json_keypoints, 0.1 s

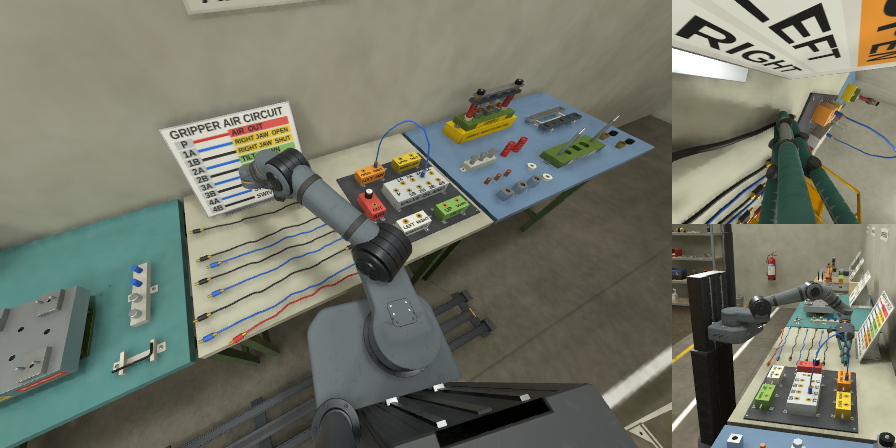R 657 80 20, 21 -73 -65, 92 -7 38, 12. Base. Head -13 55. Camera 10 153 714, 56 -13 -82, -22 -98 0
{"arm": {"points": [631.6, 167.4, 98.1, 642.7, 81.4, 13.7, 671.8, 79.2, 25.7]}, "base": [0.0, 0.0, 0.000], "head": [-0.221, 0.961]}

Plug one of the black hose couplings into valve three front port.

{"arm": {"points": [632.4, 151.6, 120.9, 646.7, 72.8, 31.0, 664.9, 69.4, 39.1]}, "base": [0.0, 0.2, 0.000]}
